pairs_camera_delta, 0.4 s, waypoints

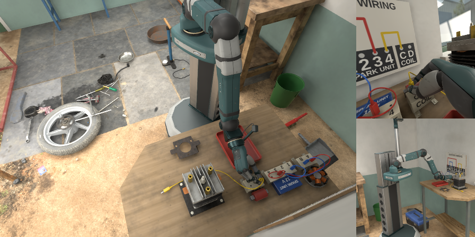R 300 228 743, 68 72 9, -50 56 -66, 0, tips 18 36 124, 16 57 125, 7 45 62. Base. Camera 1631, -5 -57 -82

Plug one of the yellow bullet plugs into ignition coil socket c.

position x=+2 y=+0 z=-2 rotation rx=+7.2 ry=-16.8 rz=+4.2 thumb thumb_x=-2 thumb_y=+5 thumb_z=-1 index index_x=+1 index_y=-5 index_z=-1 middle middle_x=+0 middle_y=+0 middle_z=+1 | base forward=+0 left=+0 turn_left=+0.0
